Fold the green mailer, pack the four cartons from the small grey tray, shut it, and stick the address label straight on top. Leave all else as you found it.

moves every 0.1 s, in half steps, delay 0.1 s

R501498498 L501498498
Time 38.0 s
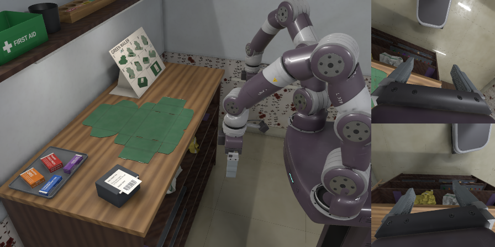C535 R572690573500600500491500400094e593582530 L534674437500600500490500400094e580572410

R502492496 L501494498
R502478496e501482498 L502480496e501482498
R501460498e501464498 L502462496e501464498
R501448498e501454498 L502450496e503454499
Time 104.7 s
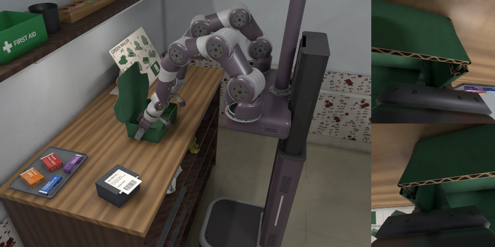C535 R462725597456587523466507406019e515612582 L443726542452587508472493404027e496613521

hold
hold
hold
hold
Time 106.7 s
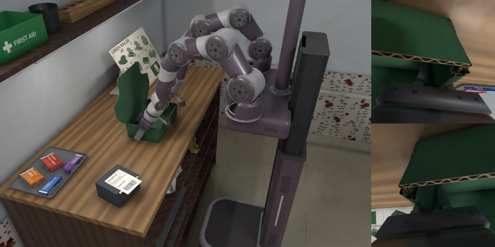C535 R462725597456587523466507406038e515612582 L443726541453588507472493404035e496613521

R501480494481502497500 L507474504514498487500
R503470490473502495500 L508466506519500481500
R508472493476502490500 L508470502512500477500
R508478498482500483500 L506478501506500476500
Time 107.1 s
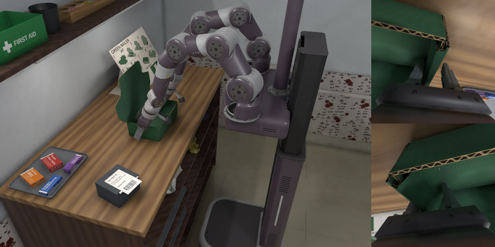C535 R462722596461591513465498406044e516607585 L445722542462591513472502404044e496608518

R504486497485500481500 L503484504503500477500
R504486497487500482500e464474517 L500482504501502480500e467480507
R506486497490498485500 L508484498499502481500
R511482497494498486500 L514480494498502483500
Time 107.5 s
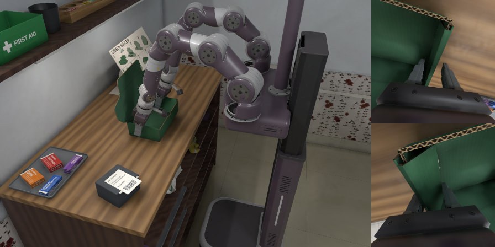C535 R463718595472596502464491407044e509600589 L445718543477596517473510404044e487601519

R511482497493500487500 L516482495500500484500
R507476495493498483500 L512478499495502484500
R507464495498494474500 L508466498485506481500
R510454498507492470500 L508456493474508481500
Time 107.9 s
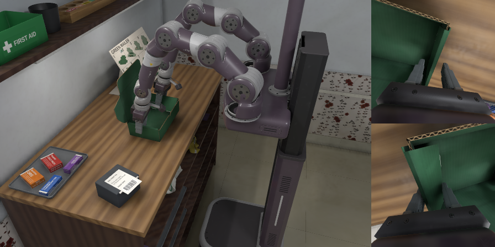C535 R465714594482598497464491407044e509597590 L448714543488598515473511404044e486597518

R512454504519492472500 L508456489465506488500
R509466505522494480460 L506468489468504497460
R504486502515496490460 L503488495482502500460
R503506499505498496466 L501506498494502499460
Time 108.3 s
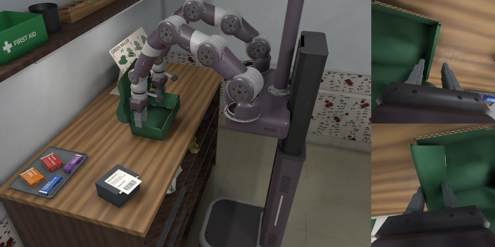C535 R466705595501600507469507405034e509593586 L449706541497600494469494405042e489594522

R501516498 L502516501498502499488
R501518498 L502518501
R503518499 L502518501
R503516499 L503518499
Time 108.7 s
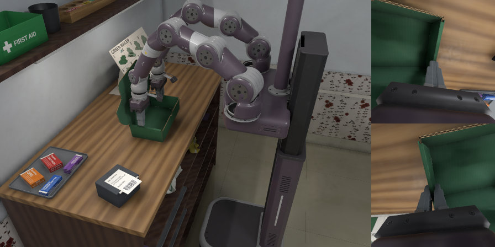C535 R466708595503600509470509405012e507596585 L448708541498600491468491406000e488597524

R503516499 L503518499
R501514498 L503518499
R499514497 L502522496
R498512495 L502526496
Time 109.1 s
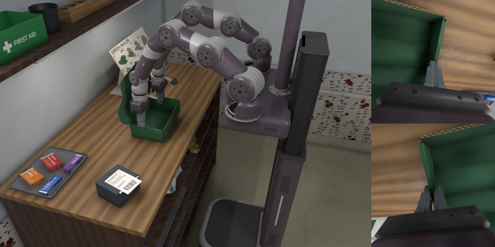C535 R467711595503600508469509405012e506598586 L449710541497600491468491406000e487598524

R498510495 L501526494
L501526494
hold
hold
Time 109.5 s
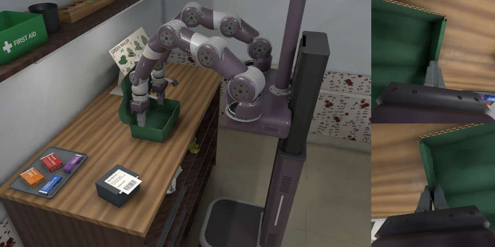C535 R467713596502600508469509405012e506600586 L449710542497600491468491406000e487599524

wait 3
R498512499 L502522501
R502522505 L504520509500500500500
R501524507 L503516511
R502520505 L504514509
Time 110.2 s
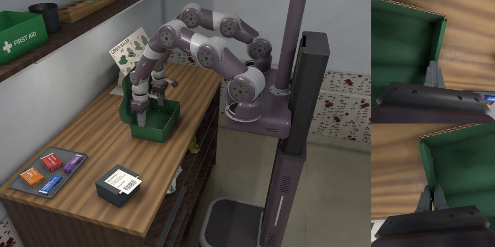C535 R467715596502600508469508405012e505601587 L449710543497600491468490406000e488599525

R501512503
R500504500503500499527
hold
R500504500
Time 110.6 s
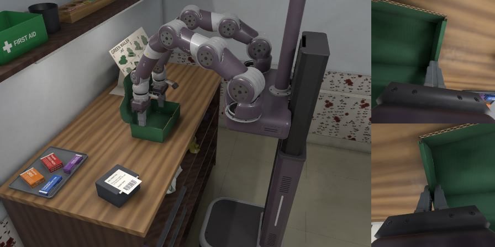C535 R468717597502600508469508405026e505603588 L449710543497599490468490406000e488599526

hold
R502498501
R502488501
R501476503
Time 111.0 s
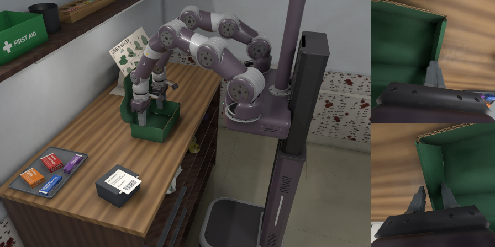C535 R467717597502600509469509405040e504603587 L449710543497599490468490406000e488599526

R499460502 L503514504
R502450501
R507452495
R512462490
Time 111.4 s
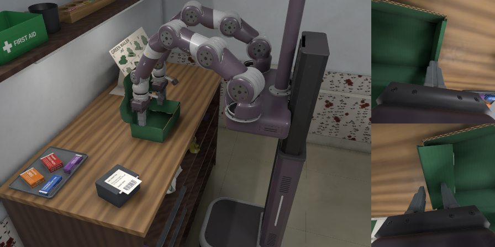C535 R468710597502600509469509405040e507597587 L449710544497599490468490406000e488599526

R511478492
hold
hold
R499500502500500500460
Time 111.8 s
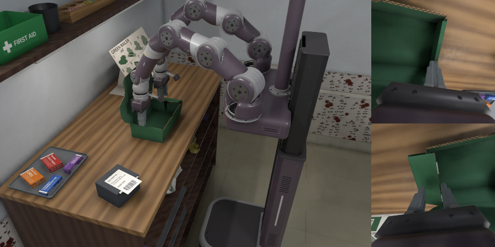C535 R470705595502600509469509405040e509593586 L449710544497599490468490406000e488599526

hold
hold
hold
hold
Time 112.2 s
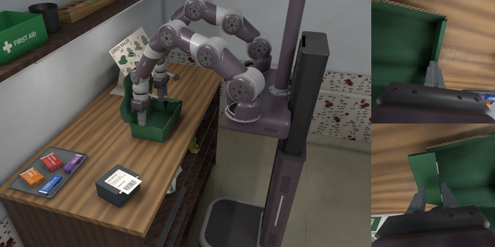C535 R469705596502600509469509405026e509593586 L449710544497599490468490406000e488599526

hold
hold
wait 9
R501492514485500503500
R502486526471502507540
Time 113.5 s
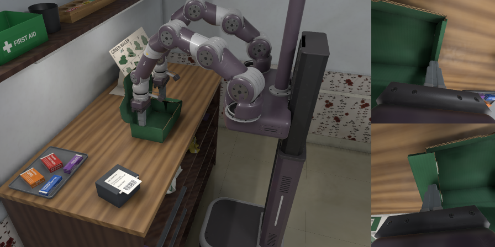C535 R469705596502600508469508405000e509593586 L449710544497599490468490406000e488599526

R501490532465502511540
R501500528465500511540
R502508526465500511536
R501516523467500512500
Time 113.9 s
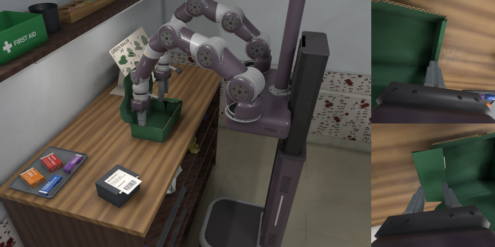C535 R470704602495598483469483406058e512592598 L449710544497599490468490406000e488599526

R500530516467502512500
R498538504467502512500
R493530478481500510500
R486512458497500505496
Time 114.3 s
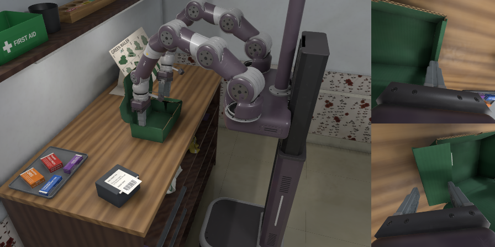C535 R469710604487591461471459414072e512600609 L449710544497599490468490406000e488599526

R486504454509500505500
R491506461515500506490 L503514499
R493508474520500506500
R494510481523502508492
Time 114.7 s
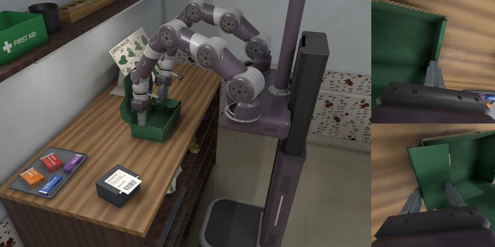C535 R467711596484593468473464411058e511600604 L449710544496599490468490406000e488599526

R495518488529504513500
R498528495536504517496
R503532504538504518500
R503532511534506516492
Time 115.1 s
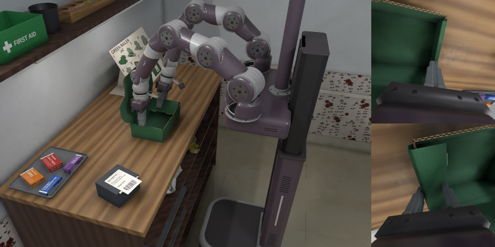C535 R466716594473596490473482405047e510599595 L449710544497599490468490406000e488599526

R506530514531506514500
R508528515528508515482
R506522514528510515500
R504518514528508515479
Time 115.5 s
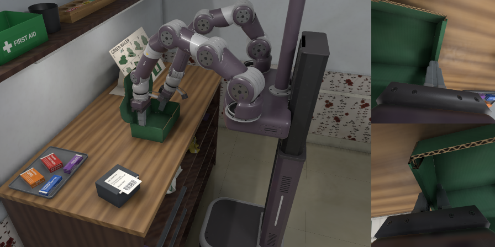C535 R467722596463592512468499405021e519607587 L449710544497600491468490406000e488599526

R504508509518506509500e534530479 Le496508500
R505504503507504504500e518516492
hold
R497500501500500500500 L497500501500500500510
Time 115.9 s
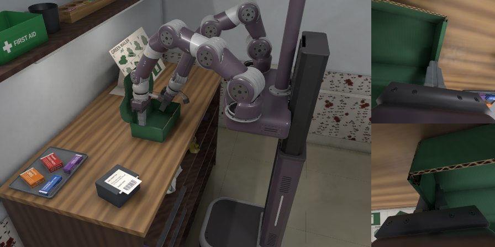C535 R467723598458589520466506406015e526612583 L449710544496600491468490406000e488599526

L498500499500500500505
hold
hold
hold
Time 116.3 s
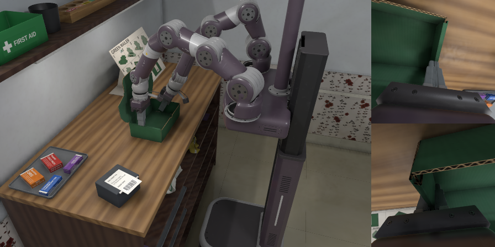C535 R466723598458589519467504406014e527612583 L448710544497600491468490406000e488599526

R505508503510506498507 L503504499
R506516506513508500500 L503508499
R504520505512508502507
R504522502507504504507
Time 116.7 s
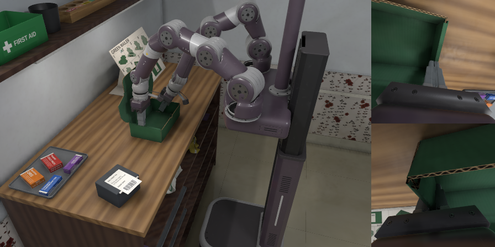C535 R467723598458587523464507407017e526613582 L449710544496600491468490406000e488599526

R504522502505502503507 L504508497
R504522502504502500507
R504522502
R504522502504502500507
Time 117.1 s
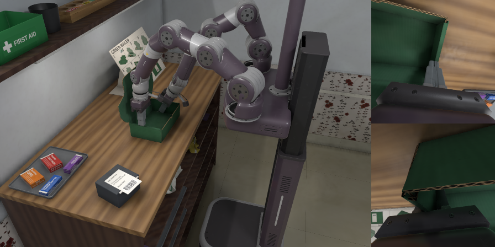C535 R467725598457587525463508407018e526615582 L449710544496600491468490406000e488600526

hold
R502520501
R502520501
R502520501505502503510
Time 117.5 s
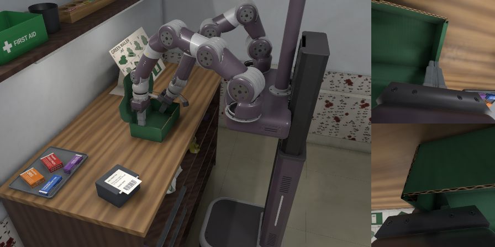C535 R467726598458587524463508407018e525615582 L449710544496600491468490406000e488600526

R502520501504502505505
R501520498
hold
hold
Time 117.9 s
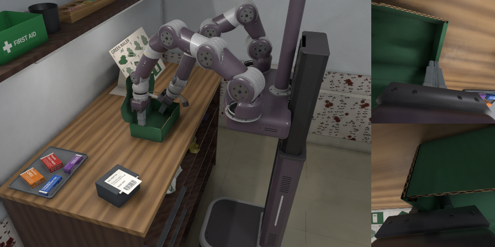C535 R467725598458587525463509408027e525615582 L449710544496600491468490406000e488600526

hold
R502520501
R502520501505500503500
hold
hold
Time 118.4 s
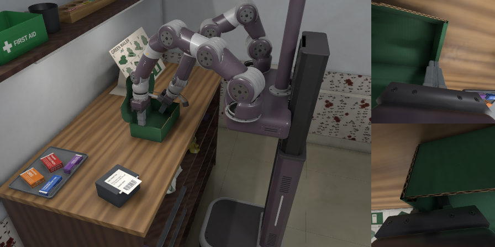C535 R467726598458587525463508408023e525616582 L449710544496600491468490406000e488600526

hold
R502520501504500502521
hold
hold
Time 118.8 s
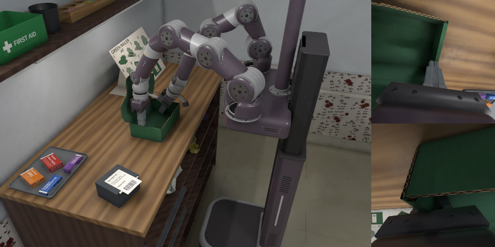C535 R467725599458587525463509408035e525616582 L449710544496600491468490406000e488600526

R499522497503500504500
R500520496
R500514496
R500506496
R501500494500500500500
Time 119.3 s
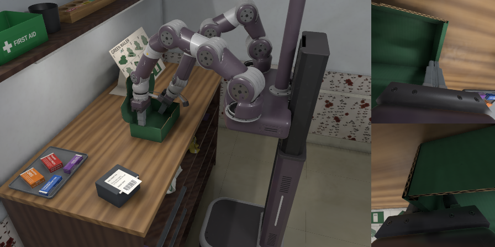C535 R467725599458587526462509408043e525615582 L449710544496599491467490406000e488600526

R504492493497500496500
R502480492486500501500
R498470490475500505500
R500472491471500496500
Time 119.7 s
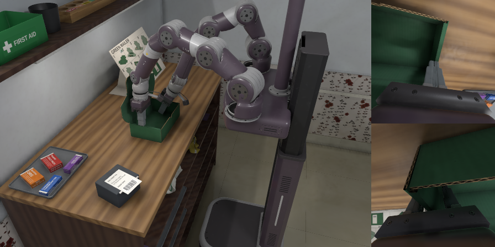C535 R467724597460589522463505407044e525612582 L449710544496600491467490406000e488599526

R504478493474500484500
R504482493481500481500
R504486493484500483500
R506488494486500484500
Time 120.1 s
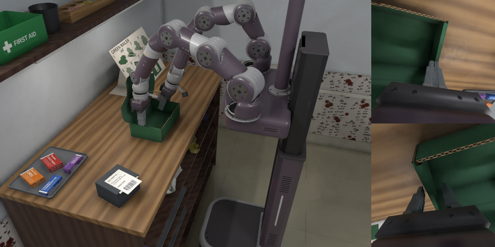C535 R468719596466594505462492408044e519603588 L449710544496599491467490406000e488599526

R506488494488500484500
R503484490488498484500
R506484492491498484500
R512486495492498482500
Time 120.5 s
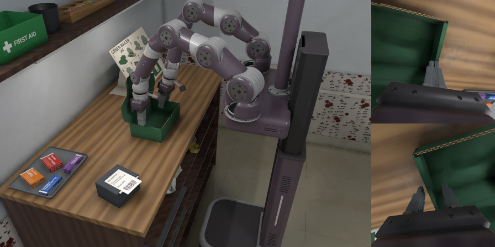C535 R468715595477597496462487408044e508595592 L449710544496599491467490406000e488599526

R511480497497496480500
R510470498506492476500
R508462502517490473500
R509464505527492476500
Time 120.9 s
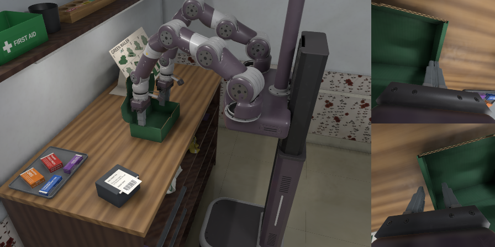C535 R471711594492600494463492407044e508593592 L449710544496599491467490406000e488599526

R504472505526494485500
R502484501517496493500
R500494500505498498500
hold
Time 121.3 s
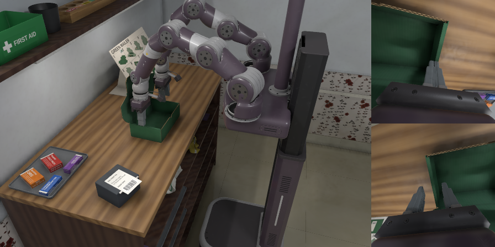C535 R472705595504599510467511406044e508591586 L449710544496600491467490406000e488599526

hold
hold
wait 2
R502500496
hold
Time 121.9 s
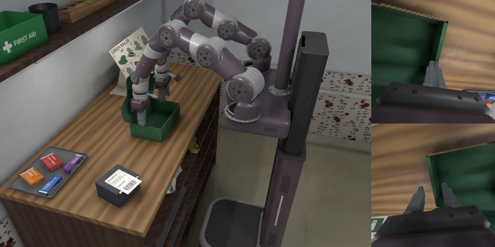C535 R472705596504599510468511406044e508591586 L449710544496599491467490406000e488599526

hold
R501498498
hold
R501498498500500500460
R498498499499500502460
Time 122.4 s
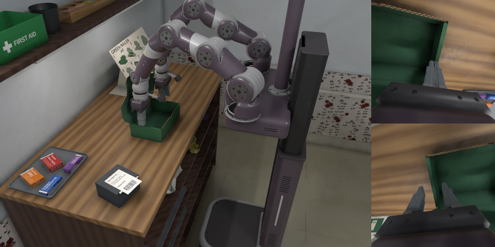C535 R472705595504599510468511406042e508591585 L449710544496599491468490406000e488599526

R495498497496500503473
hold
R500502500
R500506500
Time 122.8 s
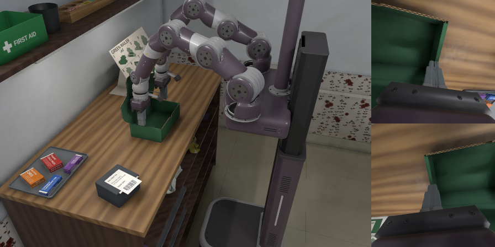C535 R471705595503600508468509406000e508591586 L449710544496599491468490406000e488599526

R501512498
R501514498
R501518498
R501518498
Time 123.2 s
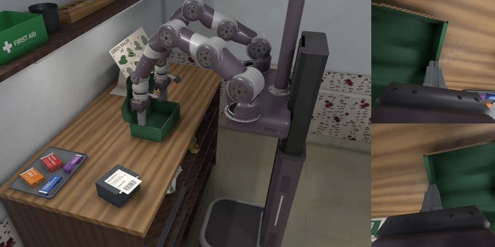C535 R471708595503600508468509406000e507593586 L449710544496599491468490406000e488599526

R501516498
R503516499
R502520501
R502522501
